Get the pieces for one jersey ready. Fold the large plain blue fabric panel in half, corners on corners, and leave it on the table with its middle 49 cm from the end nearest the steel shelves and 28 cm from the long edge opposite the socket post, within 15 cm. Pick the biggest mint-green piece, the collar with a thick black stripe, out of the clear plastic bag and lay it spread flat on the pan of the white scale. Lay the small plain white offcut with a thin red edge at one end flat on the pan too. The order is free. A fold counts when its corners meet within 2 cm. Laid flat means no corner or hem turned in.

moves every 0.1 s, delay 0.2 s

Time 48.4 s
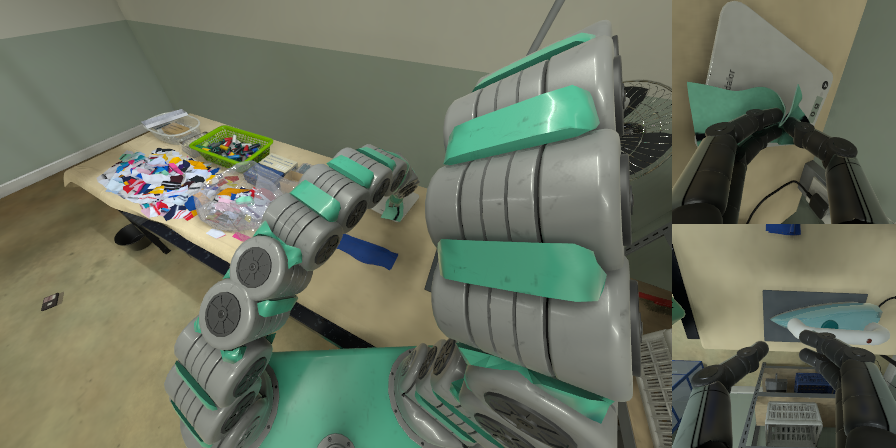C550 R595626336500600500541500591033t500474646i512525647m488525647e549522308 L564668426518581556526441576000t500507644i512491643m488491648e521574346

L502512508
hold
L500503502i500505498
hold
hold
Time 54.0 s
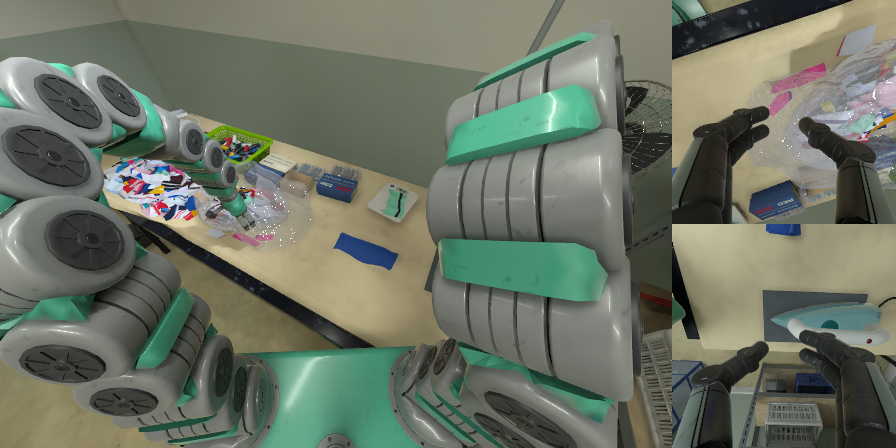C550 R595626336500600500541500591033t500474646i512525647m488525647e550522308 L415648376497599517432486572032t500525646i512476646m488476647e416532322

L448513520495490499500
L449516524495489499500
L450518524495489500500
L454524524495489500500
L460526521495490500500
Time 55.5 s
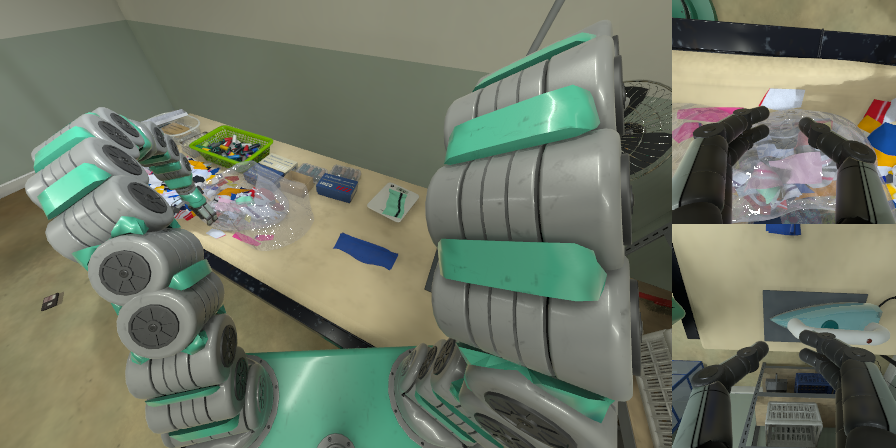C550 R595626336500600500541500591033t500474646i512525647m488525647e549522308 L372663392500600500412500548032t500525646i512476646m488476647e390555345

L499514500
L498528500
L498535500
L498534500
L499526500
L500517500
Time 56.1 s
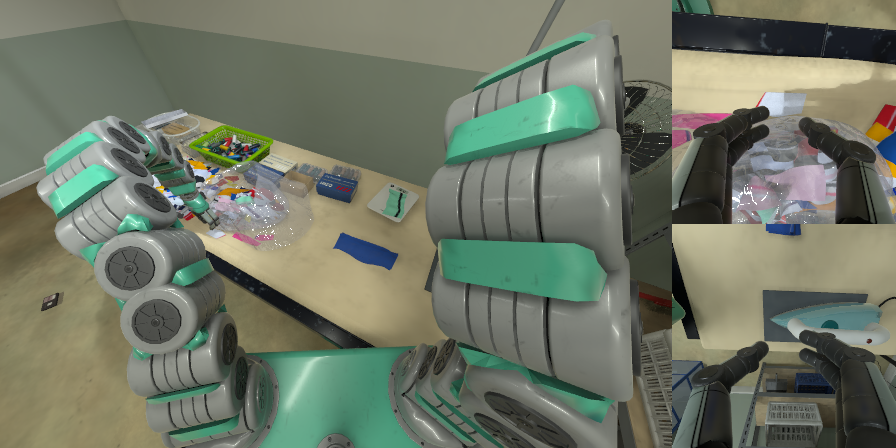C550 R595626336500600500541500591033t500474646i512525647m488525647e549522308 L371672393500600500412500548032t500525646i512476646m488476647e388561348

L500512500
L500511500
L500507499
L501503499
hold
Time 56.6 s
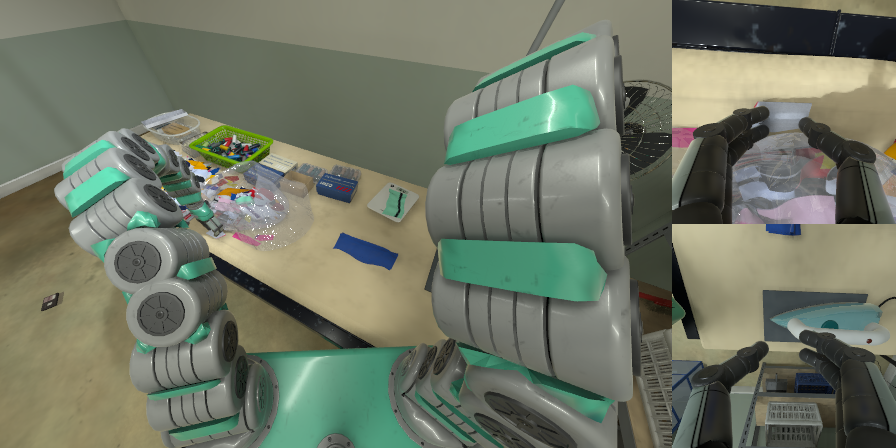C550 R595626336500600500541500591033t500474646i512525647m488525647e549522308 L371682393500600500412500548032t500525646i512476646m488476647e387567350

hold
hold
Lt500495500i500504500m500504500
hold
Lt500495500i500504500m500505500
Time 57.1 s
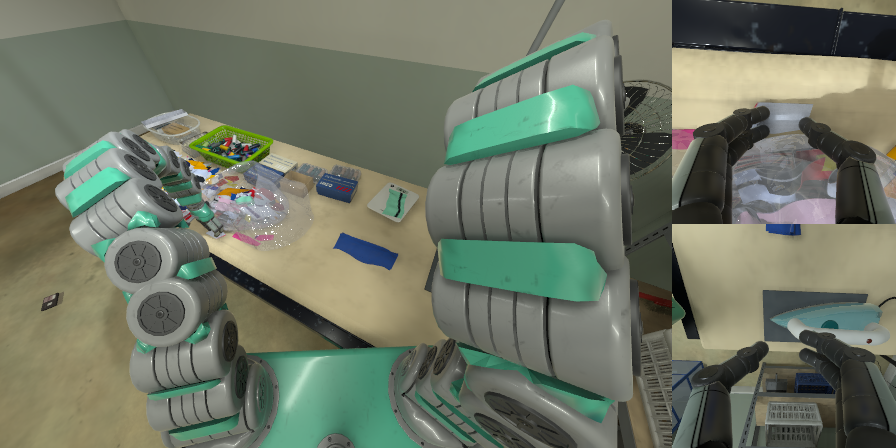C550 R595626336500600500541500591033t500474646i512525647m488525647e549522308 L371682393500600500412500548032t500525646i512476646m488476646e387568350

Lt500495500i500504500m500505500
Lt500495500i500504500m500505500
Lt500495500i500504500m500505500
Lt500495500i500504500m500505500
Lt500495500i500504500m500505500
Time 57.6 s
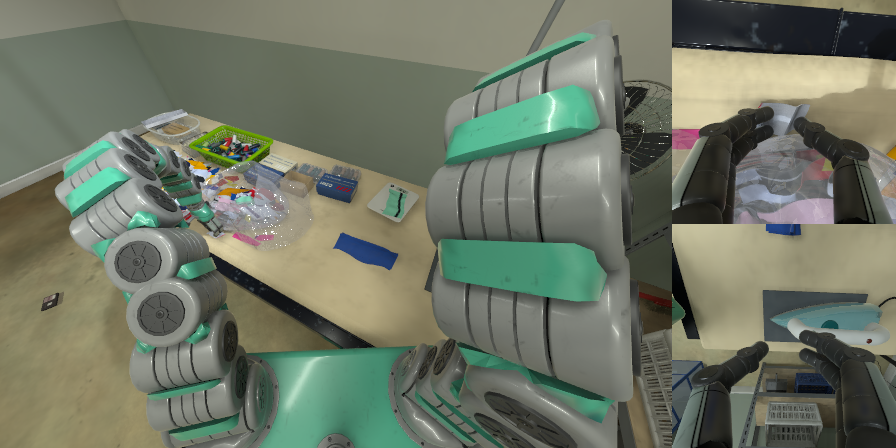C550 R595626336500600500541500591033t500474646i512525647m488525647e549522308 L371682393500600500412500548020t500519646i512482646m488482646e387568350

Lt500495500i500504500m500505500
Lt500495500i500504500m500505500
Lt500495500i500504500m500505500
Lt500494500i500504500m500505500
Lt500494500i500504500m500506500
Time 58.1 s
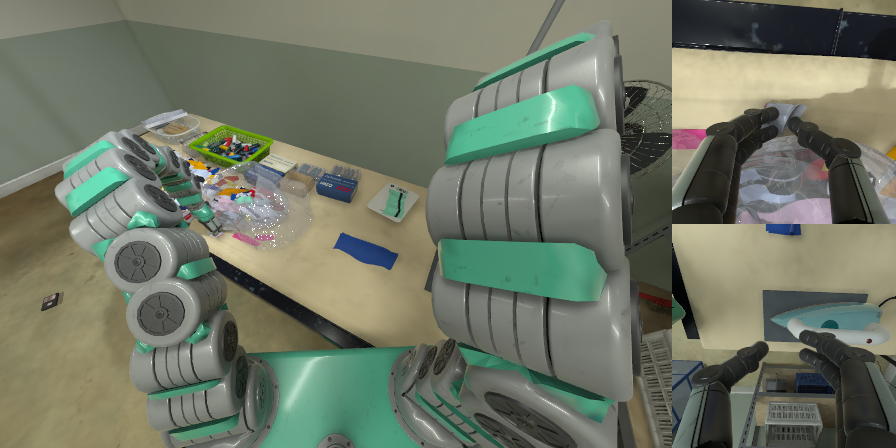C550 R595626336500600500541500591033t500474646i512525647m488525647e549522308 L371682393500600500412499548008t500512646i512487646m488487647e387567350

Lt500494500i500505501m500506500
Li500505500m500506499
Lt500499499i500506500m500507499
Li500508499m500508499
hold
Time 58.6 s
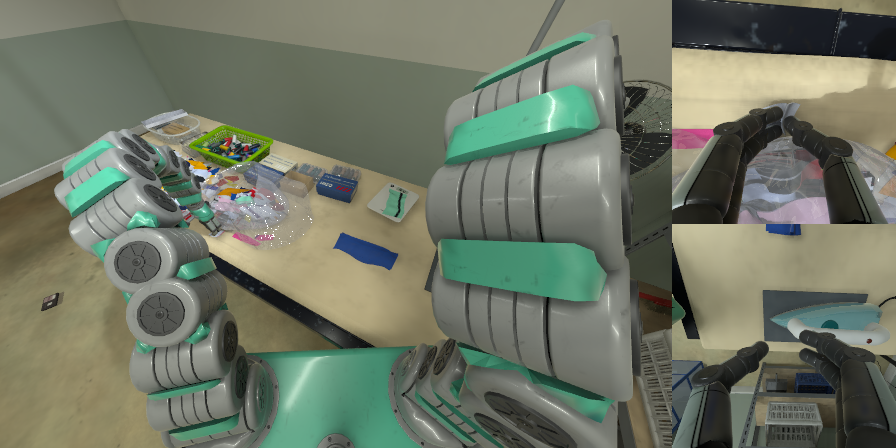C550 R595626336500600500541500591033t500474646i512525647m488525647e549522308 L371682393500600500412499548000t500507647i512491648m488492648e387567350

Lt500494498i500504498m500504498
Lt500491497i500503497m500504497
hold
Li500504498
hold
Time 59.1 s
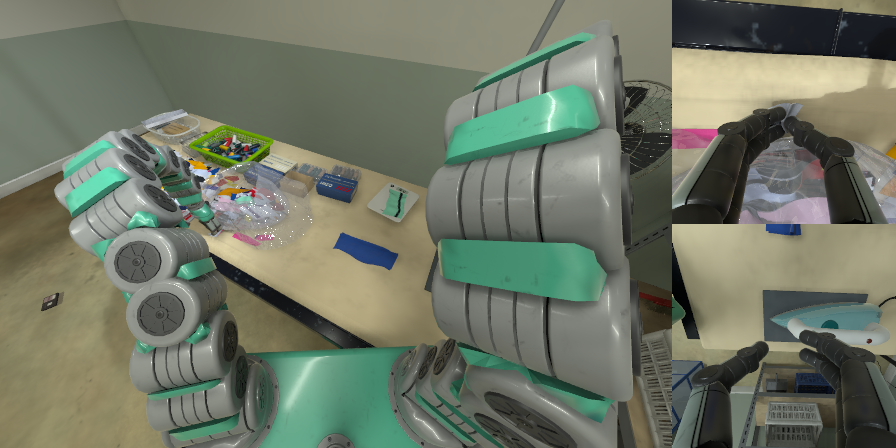C550 R595626336500600500541500591033t500474646i512525647m488525647e549522308 L371682393500600500412499548000t500508647i512494647m488494648e387567350

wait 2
L500499499
L500496499
L501491499
L502487499
L503479496
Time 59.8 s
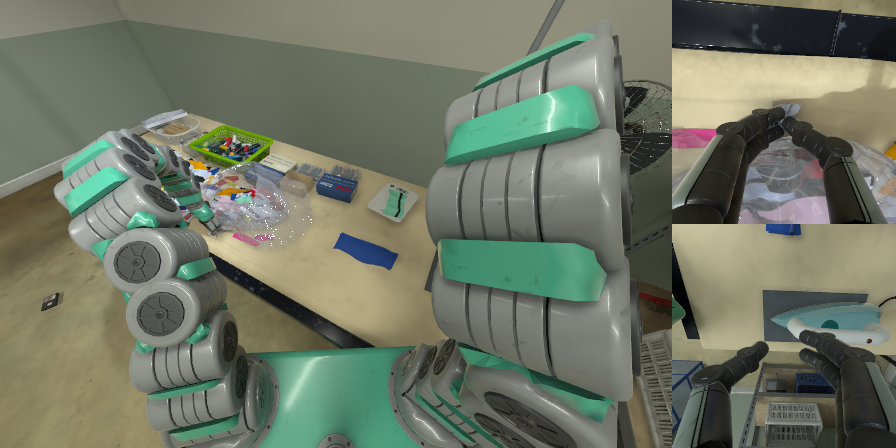C550 R595626336500600500541500591033t500474646i512525647m488525647e549522308 L371681393500600500412500548000t500507646i512493647m488493647e387567350

L505472493
L507469492
L507472492
L505480495
L502490499
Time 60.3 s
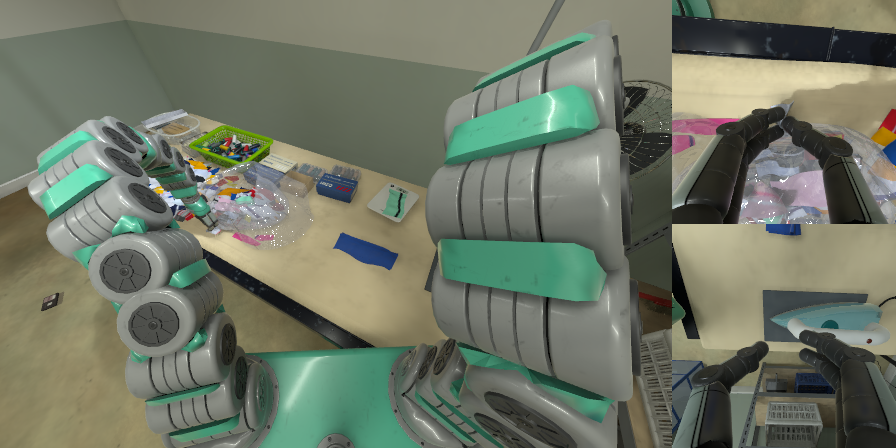C550 R595626336500600500541500591033t500474646i512525647m488525647e549522308 L373670390499600500412499548000t500507646i512493647m488493647e389558345

L501497500
hold
L500500500
hold
hold
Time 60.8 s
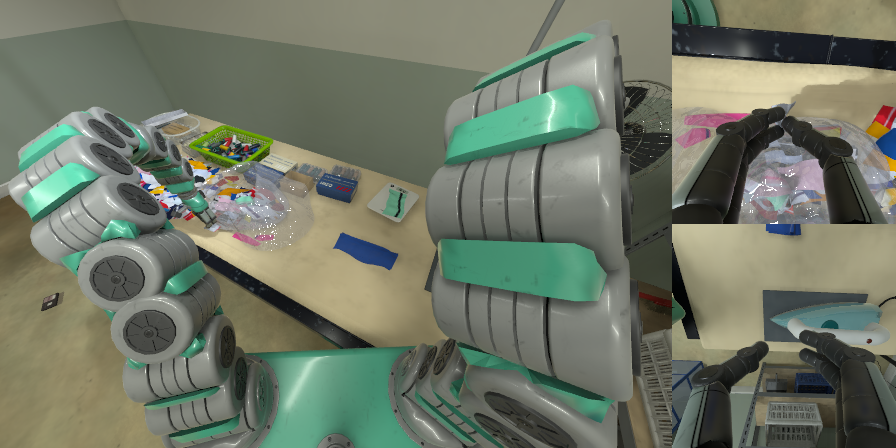C550 R595626336500600500541500591033t500474646i512525647m488525647e549522308 L375664388500600500412500548000t500507646i512493647m488493647e390553342

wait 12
L511496494500503500500
L523492488500506500500
L536487480500510500500
L543484476500513499500
L548481473500514499500
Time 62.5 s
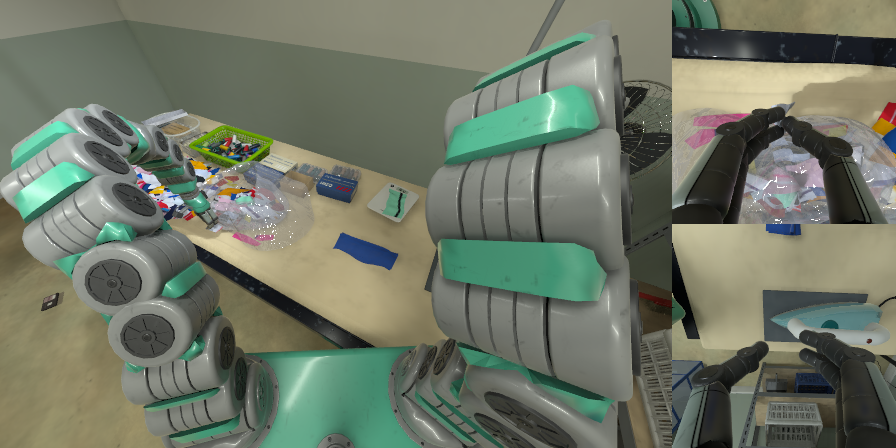C550 R595626336500600500541500591033t500474646i512525647m488525647e549522308 L379663386499600500414499551000t500507646i512493647m488493647e392551340

L550482473499514499500
L552483476499514499500
L552485482499514499500
L555488487499515499500
L557491494499515499500
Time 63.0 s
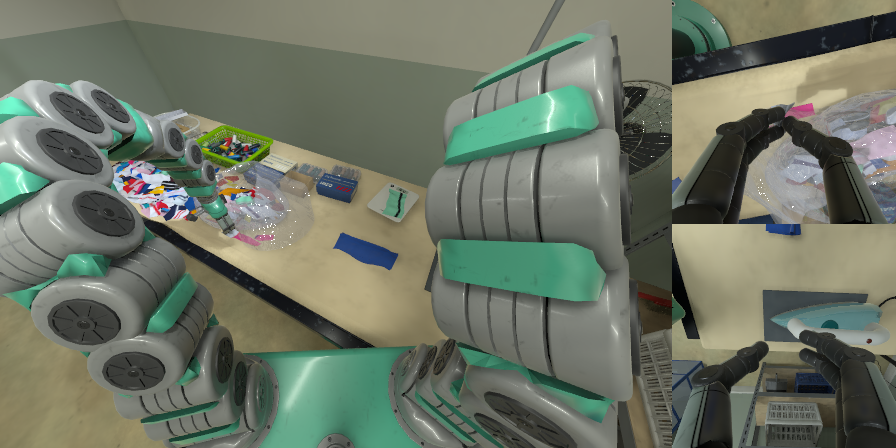C550 R595626336500600500541500591033t500474646i512525647m488525647e549522308 L403655374499600501428498570000t500507646i512493647m488493647e406538330

L558495501500515498500
L558498508500515498500e537498511
L557502515499515499500e539503518
L555504520499515499500e537507522
L554506523500514499500
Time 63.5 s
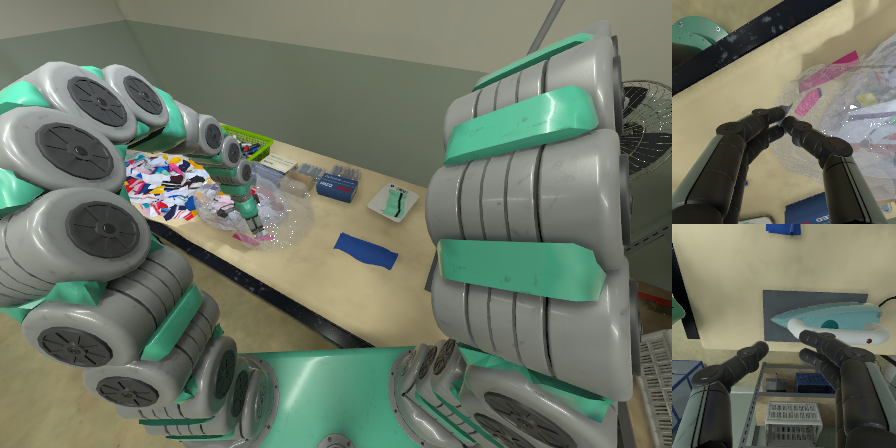C550 R595626336500600500541500591033t500474646i512525647m488525647e549522308 L431650372499600501449499586000t500507646i512493647m488494647e425534329

L552506525501513499500
L552507525501513499500
L553507525501514500500
L552506525501513500500
L552507524501513500500
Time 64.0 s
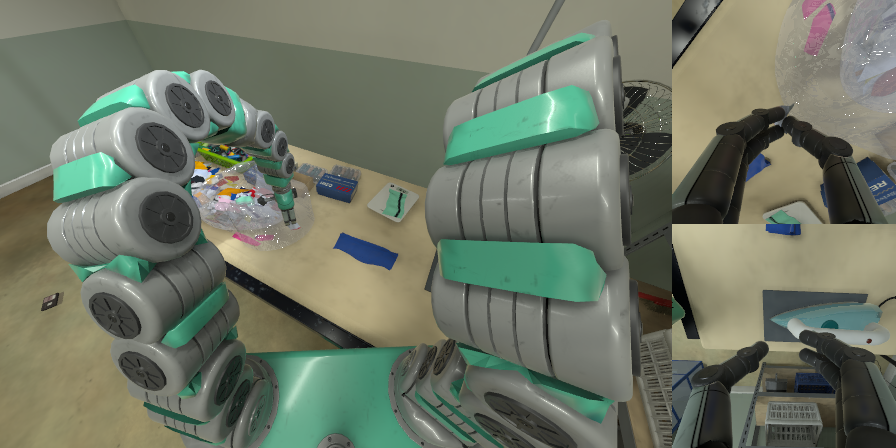C550 R595626336500600500541500591033t500474646i512525647m488525647e549522308 L459653383500600500471500596000t500507646i512493647m488494647e444538341

L552506525502513499500
L553506525502514499500
L552507524501514500500
L552506524501513500500
L553506526501513499500
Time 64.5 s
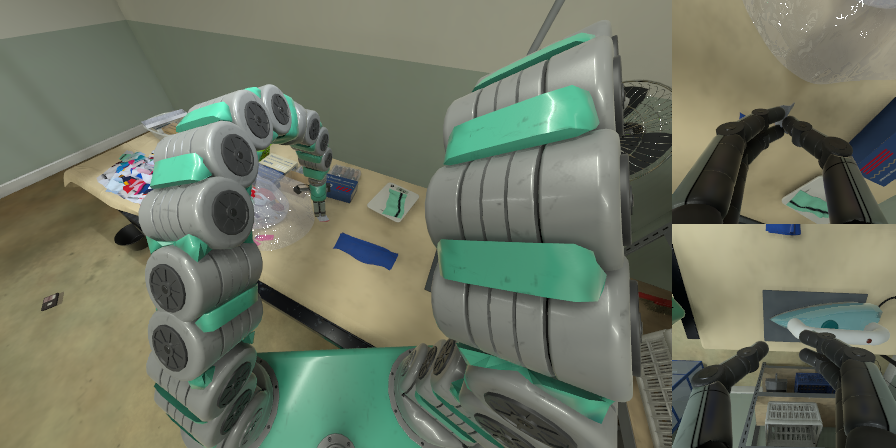C550 R595626336500600500541500591033t500474646i512525647m488525647e549522308 L486656396500600501495499600000t500507646i512493647m488494647e466546350

L552507525501513499500
L552508524502514500500
L550506524502513500500
L539505519502510500500
R500500500500500500500 L527503515502507500500
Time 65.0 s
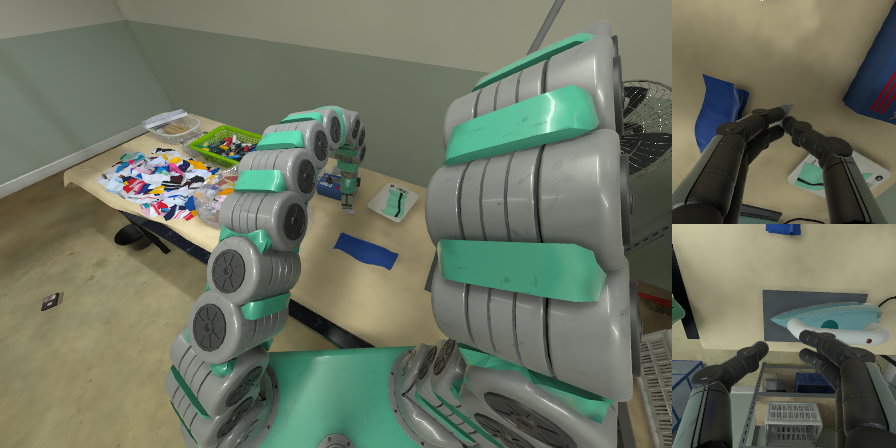C550 R595626336500600500541500591033t500474646i512525647m488525647e549522308 L513659408500600500519500598000t500507646i512493647m488494647e490558358

L521502512502506500500e514510507
L521501512501505499500e510508510
L519505510500505499500e507512511
L522505510500506499500e507518511
L524503511501507500500e507523511
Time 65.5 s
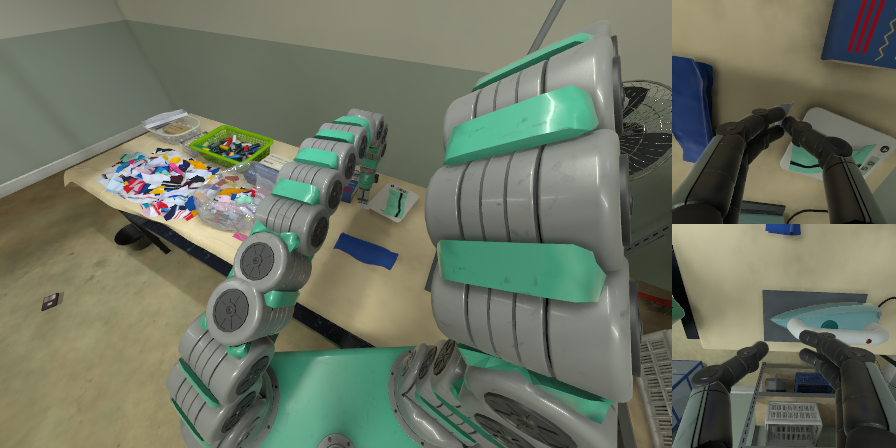C550 R595626336500600500541500591033t500474646i512525647m488525647e549522308 L529660416500600502533498595000t500506646i512493647m488494647e503567362

L525504512501507500500e507529512
L523505510500506499500e506532512
L515503508
L506502504500501499500
hold
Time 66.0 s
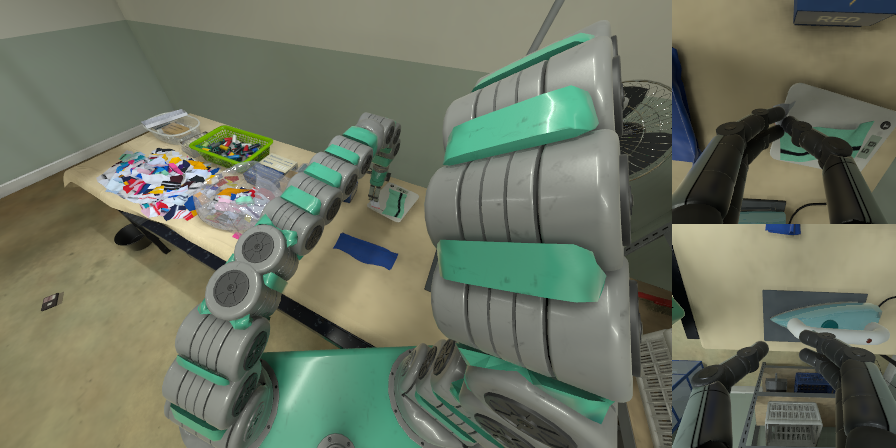C550 R595626336500600500541500591033t500474646i512525647m488525647e549522308 L541662421500600502543499590000t500506646i512493647m488494647e507581368

hold
L499501500
hold
L500501501
L502506504501500499500
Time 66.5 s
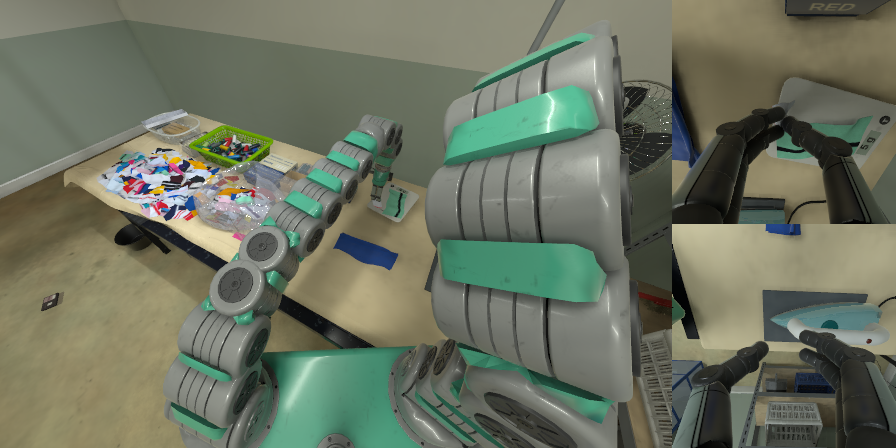C550 R595626336500600500541500591033t500474646i512525647m488525647e549522308 L543663422501600502544498590000t500506646i512493647m488494647e508583369

L504512508503500499500
L506519512504500498500
L507522515505500497500
L507519514505500497500
L506512511505501497500
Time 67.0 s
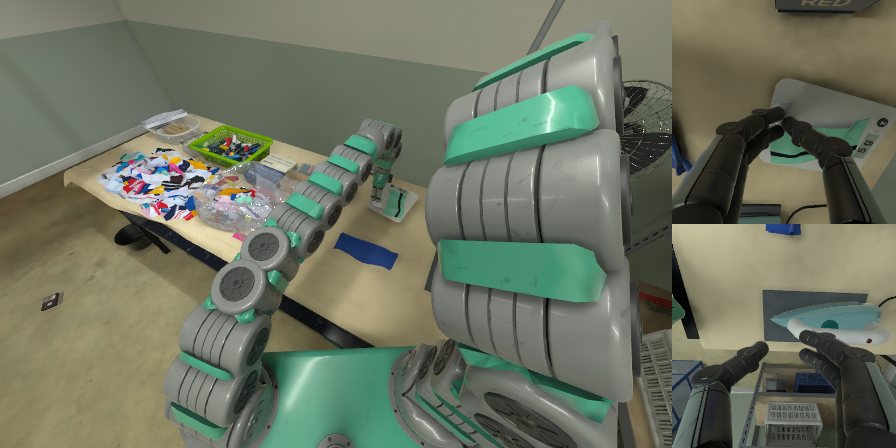C550 R595626336500600500541500591033t500474646i512525647m488525647e549522308 L544667425502600504544495590000t500506646i512493647m488494647e508588370

L505509510505501497500
L505508511505501497500
L505507511505501498500
L504506510504501498500
L503504507503500498500
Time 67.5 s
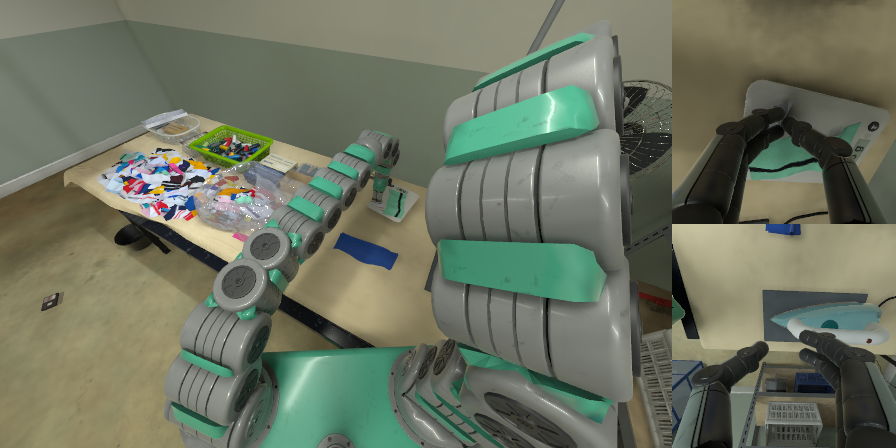C550 R595626336500600500541500591033t500474646i512525647m488525647e549522308 L548674431507599512545486588000t500506646i512493647m488494647e508593371

L501502503
hold
hold
hold
L500500500t500496498i500504498m500504498
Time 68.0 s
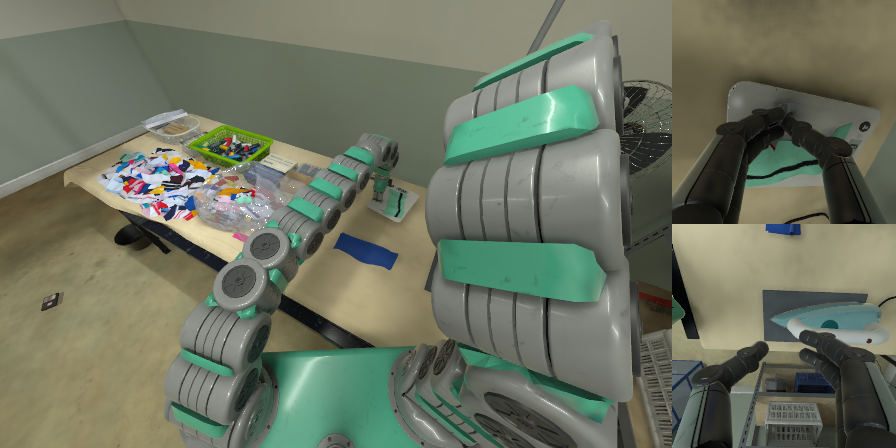C550 R595626336500600500541500591033t500474646i512525647m488525647e549522308 L549676434510598516545481588000t500506646i512493647m488494647e508595372

Lt500503499i500498499m500497499
Lt500511499i500490499m500490499
Lt500514500i500487500m500487500
Lt500512500i500489500
hold
